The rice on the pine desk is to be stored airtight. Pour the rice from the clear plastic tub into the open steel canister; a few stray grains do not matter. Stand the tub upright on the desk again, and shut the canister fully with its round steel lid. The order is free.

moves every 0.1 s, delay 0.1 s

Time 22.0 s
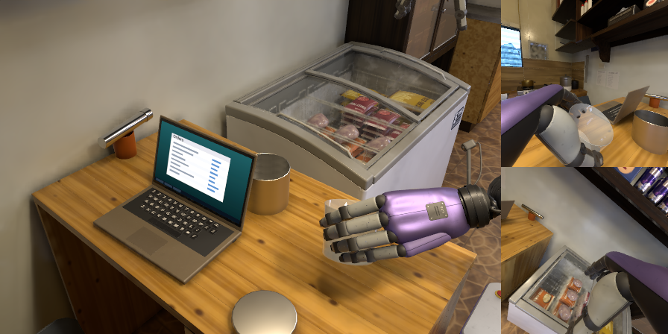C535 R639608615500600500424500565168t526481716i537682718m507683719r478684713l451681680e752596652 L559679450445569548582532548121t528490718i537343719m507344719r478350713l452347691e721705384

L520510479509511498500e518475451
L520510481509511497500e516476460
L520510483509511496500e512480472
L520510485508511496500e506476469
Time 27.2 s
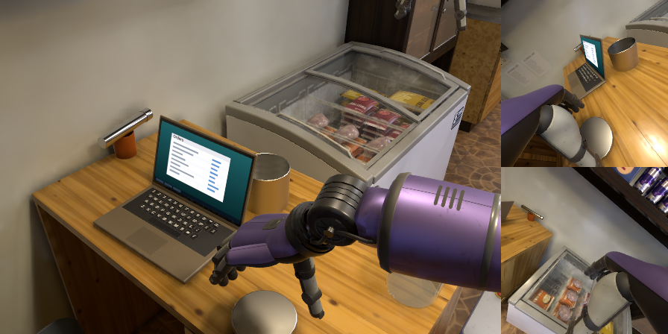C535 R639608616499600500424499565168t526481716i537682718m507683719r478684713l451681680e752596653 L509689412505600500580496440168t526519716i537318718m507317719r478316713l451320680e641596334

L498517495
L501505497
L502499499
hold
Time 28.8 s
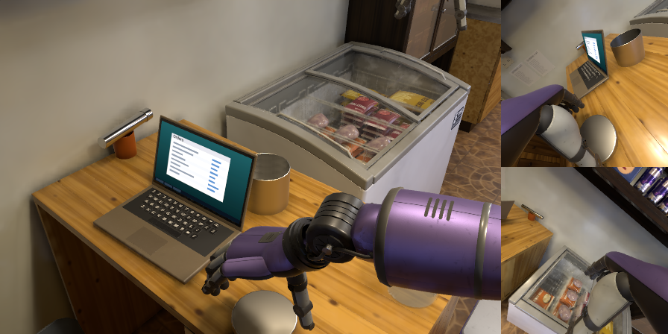C535 R639608615500600500424500565168t526481716i537682718m507683719r478684713l451681680e752596652 L506695411500600500581500442168t526519716i537318718m507317719r478316713l451320680e640595335

hold
hold
hold
hold
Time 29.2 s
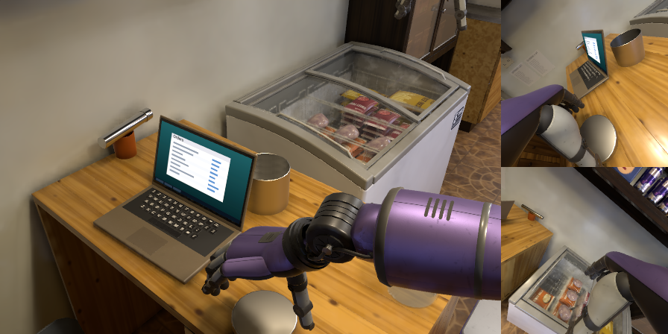C535 R639608615500600500424500565168t526481716i537682718m507683719r478684713l451681680e752596652 L506695411500600500581500442168t526519716i537318718m507317719r478316713l451320680e640595335

hold
hold
hold
hold
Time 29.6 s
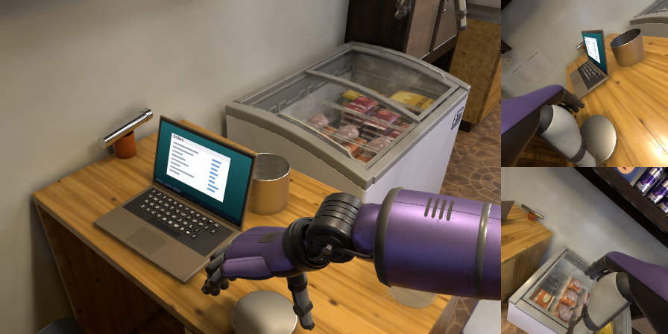C535 R639608615500600500424500565168t526481716i537682718m507683719r478684713l451681680e752596652 L506695411500600500581500442168t526519716i537318718m507317719r478316713l451320680e640595335

hold
hold
hold
hold
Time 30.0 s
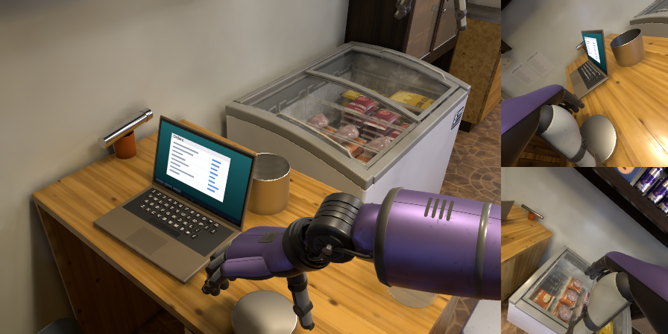C535 R639608615500600500424500565168t526481716i537682718m507683719r478684713l451681680e752596652 L506695411500600500581500442168t526519716i537318718m507317719r478316713l451320680e640595335

L504499499t500496501i500503501m500501500r500501500l500501501
L504506499m500504500r500504500l500502501
L505515499
L505520499r500502500
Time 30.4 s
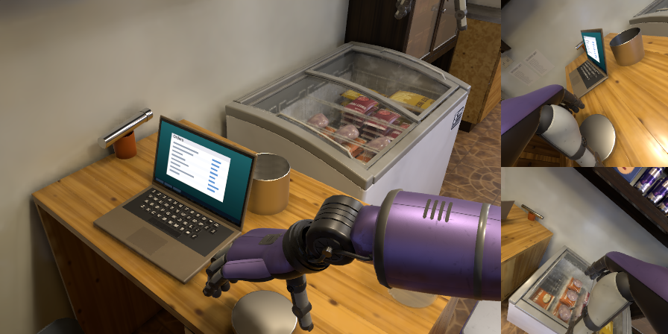C535 R640608615500600500424500565168t526481716i537682718m507683719r478684713l451681680e752596652 L507697411500600500581500442168t526516717i537320719m507320719r478319713l451322681e640594335

L504520500
L505518499
L504515498
L504510498
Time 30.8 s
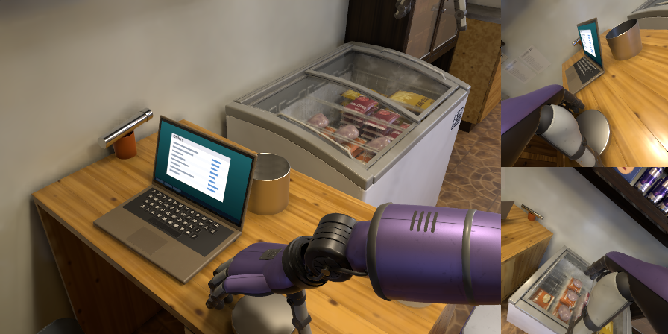C535 R640608615500600500424500565168t526481716i537682718m507683719r478684713l451681680e752596652 L507708411501600500581499442168t526515717i537321719m507321719r478320713l451322681e636591338

L504507499
L504503499
Lm500498500
hold
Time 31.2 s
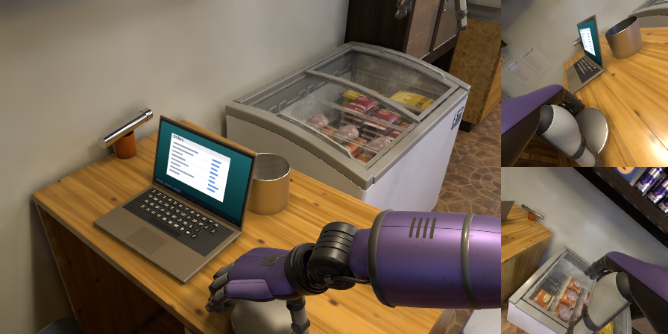C535 R640608615500600500424500565168t526481716i537682718m507683719r478684713l451681680e752596652 L507709411499600501581502442167t526515717i537321719m507323719r478320713l451322681e636591338

hold
L505498498t500495501i500505501m500504501r500505500
L505496498t500488501i500513501m500513501r500512500l500506503
Li500512500m500512500r500512500
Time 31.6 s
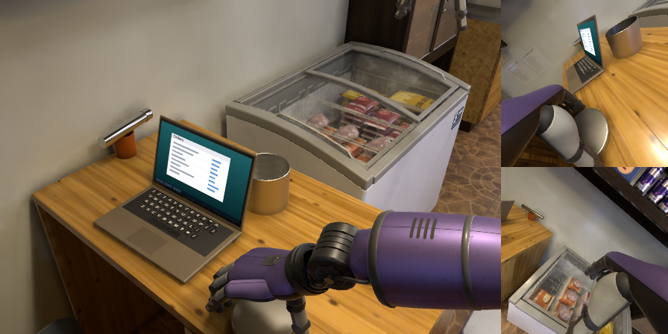C535 R639608615500600500424500565168t526481716i537682718m507683719r478684713l451681680e752596652 L507709411499600501581501442156t526509718i537328720m507327719r478326713l451323682e637591338

Lt500491500i500509499m500512500r500512500
Lt500491499i500494499m500505500r500505500l500502501
Lt500502500m500505500r500505500l500502501
Lt500489502i500508501m500504500l500508504
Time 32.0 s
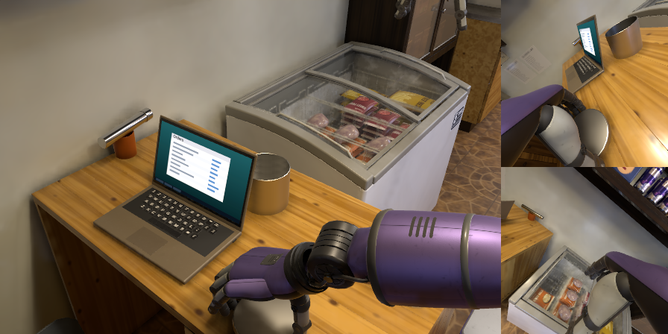C535 R640608615500600500424500565168t526481716i537682718m507683719r478684713l451681680e752596652 L507709411499600501581501442145t526502717i537328719m507334719r478337713l451329685e637591338

Lt500474502i499520501m500508500l500508504
Lt501461501i499524501m500510500
Li499519501m500511500
Li499520501m500513500r500502500l500501501
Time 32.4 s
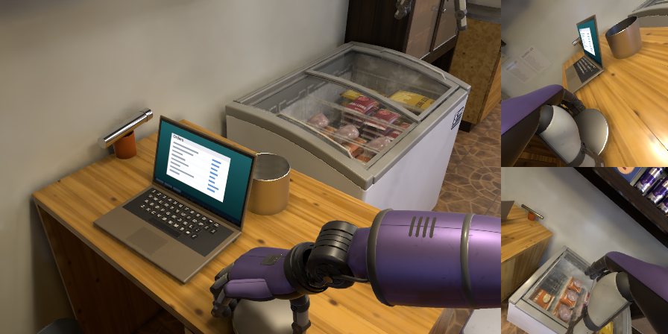C535 R640608615500600500424500565168t526481716i537682718m507683719r478684713l451681680e752596652 L507709411500600501581501442139t526500718i537335719m507334719r478339713l451336688e636591338

hold
Lr500501500
hold
hold
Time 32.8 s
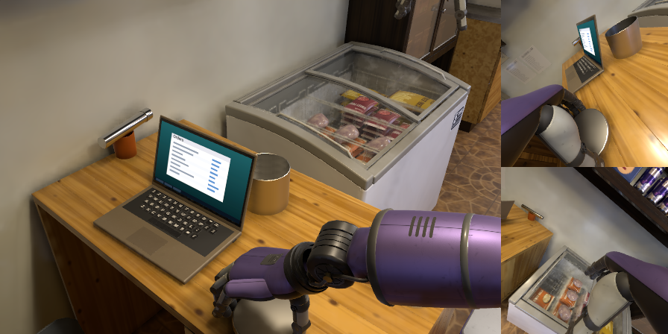C535 R640608615500600500424500565168t526481716i537682718m507683719r478684713l451681680e752596652 L507709411500600500581501442139t527500718i537335719m507334719r478340713l452339689e636591338

L504486498
L505474500
L509463507
L515458515500501499500
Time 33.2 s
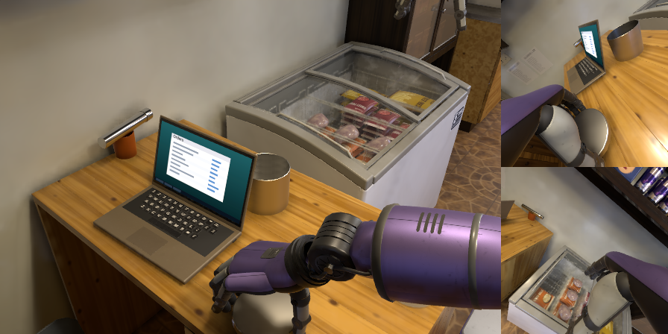C535 R639608615500600500424500565168t526481716i537682718m507683719r478684713l451681680e752596652 L507703411499600500582501442139t527499718i537335719m507334719r478340713l452339689e639594336

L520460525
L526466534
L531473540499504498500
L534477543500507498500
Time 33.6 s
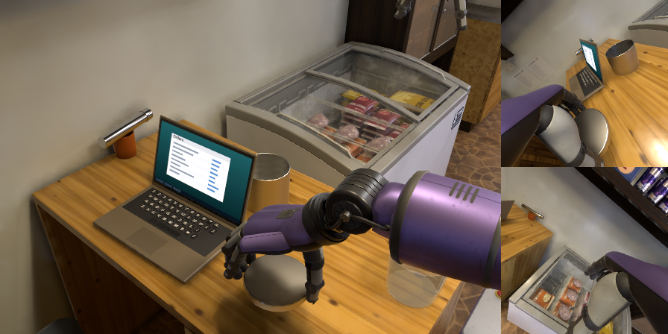C535 R639608615500600500424500565168t526481716i537682718m507683719r478684713l451681680e751595652 L516686424498600500581502442139t527499718i536335719m507334719r478340713l452339689e645602331

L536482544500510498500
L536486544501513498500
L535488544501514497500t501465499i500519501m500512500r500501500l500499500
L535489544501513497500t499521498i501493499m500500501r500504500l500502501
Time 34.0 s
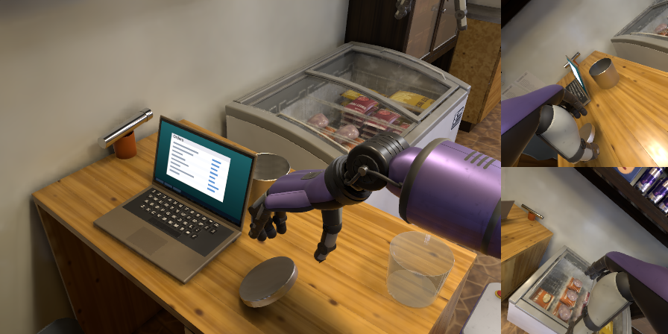C535 R640608615500600500424500565168t526481716i537682718m507683719r478684713l451681680e752596652 L528680441497600499573501432090t527466719i536354720m507346719r478340713l452339689e645602332

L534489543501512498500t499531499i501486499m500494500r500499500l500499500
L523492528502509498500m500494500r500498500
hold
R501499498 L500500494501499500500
